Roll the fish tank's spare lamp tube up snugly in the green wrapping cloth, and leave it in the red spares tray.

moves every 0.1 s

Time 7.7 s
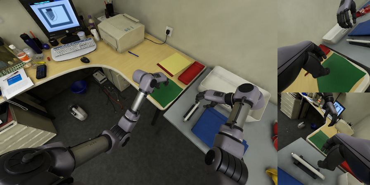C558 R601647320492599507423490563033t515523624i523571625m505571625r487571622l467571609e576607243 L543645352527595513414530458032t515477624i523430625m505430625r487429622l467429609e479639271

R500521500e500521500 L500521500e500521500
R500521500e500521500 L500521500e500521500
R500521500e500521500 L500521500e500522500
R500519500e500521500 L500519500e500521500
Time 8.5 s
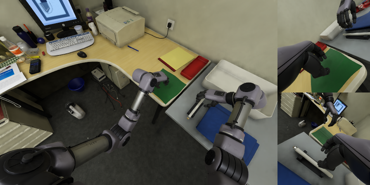C558 R601645320492599507423490563033t515523624i523571625m505571625r487571622l467571609e576606243 L543643352527595513414530458032t515477624i523430625m505430625r487429622l467429609e479638272

hold
R500502500
hold
hold
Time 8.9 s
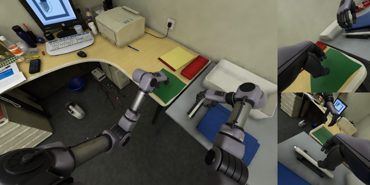C558 R601645320492599507423490563033t515523624i523571625m505571625r487571622l467571609e576606243 L543643352527595513414530458032t515477624i523430625m505430625r487429622l467429609e479638272

hold
R500505500499500499500
R500511501498500497500
R499519502497500496500
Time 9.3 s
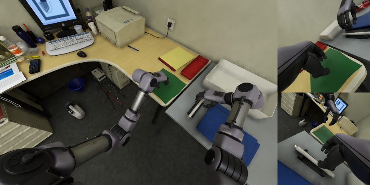C558 R602647320494600505423492563033t515523624i523571625m505571625r487571622l467571609e575606243 L543643352527595513414530458032t515477624i523430625m505430625r487429622l467429609e479638272

R499524502496500495500
R499525501496500496500
R499522501498500497500
R500518501499500498500
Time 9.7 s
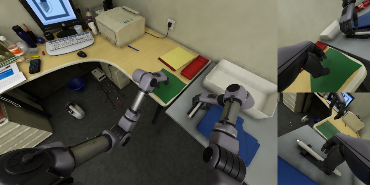C558 R601657320499600500422499563033t515523624i523571625m505571625r487571622l467571609e573605245 L543643352527595513414530458032t515477624i523430625m505430625r487429622l467429609e479638271

R500514500
R501510500
R501507500
hold
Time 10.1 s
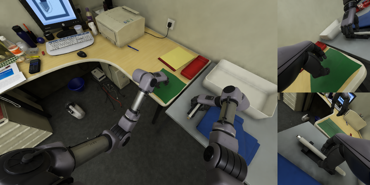C558 R601662320500600500422500563033t515523624i523571625m505571625r487571622l467571609e574603246 L543643352527595513414530458032t515477624i523430625m505430625r487429622l467429609e479638272

hold
hold
Rt500503500i500497500m500497500r500496500l501497500
Rt500504500i500496500m500496500r500495500l501495500
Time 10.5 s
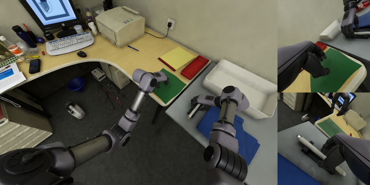C558 R602662321500600500422500563030t515524624i522570625m505569625r487570622l467570610e574603246 L543643352527595513414530458032t515477624i523430625m505430625r487429622l467429609e479638272

Rt500504500i500495500r500495500l501495500
Rt500504500i500495500m500496500r500495500l501495500
Rt500504500i500495500m500496500r500495500l501495500
Ri500495500m500496500r500495500l501494500
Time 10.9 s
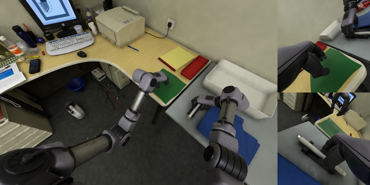C558 R602662321500600500422500563020t515529624i522563625m505564625r488563622l468564610e574603246 L543643352527595513414530458032t515477624i523430625m505430625r487429622l467429609e479638272

Rt500504500i500495500m500496500r500494500l501494500
Ri500495500m500496500r500494500l501494500
Rt500504500i500495500m500496500r501494500l501494500
Rt500499500i500500499m500496500r501494500l501494500
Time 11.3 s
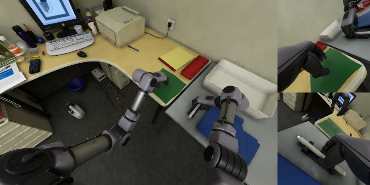C558 R602662321500600500422500563014t515531625i522560626m505560625r488557622l470556610e574603246 L543643352527595513414530458032t515477624i523430625m505430625r487429622l467429609e479638272

Ri500501499m500496500r500497500l501495500
Rm500496500r500500499
R500501500m500495500
Rt500507499i500498500m500500499r500499499l499503500
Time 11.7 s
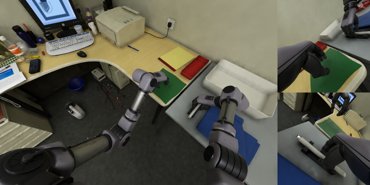C558 R601662321500600500422500563015t515529625i522561625m505556626r488556621l471552610e574603246 L543643352527595513414530458032t515477624i523430625m505430625r487429622l467429609e479638272

Rt501513497i500496499m500499499
Rt501517495i499493498m500498498
Rt501514496m500496498r500498499
Rt501514496i499493498m500494498l500499500
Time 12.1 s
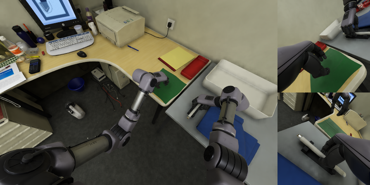C558 R602662321500600500422500563012t515532624i522560625m505558625r488556622l470556610e574603246 L543643352527595513414530458032t515477624i523430625m505430625r487429622l467429609e479638272

Rr500497499
Rr500498499
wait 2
R500496500
R500491500
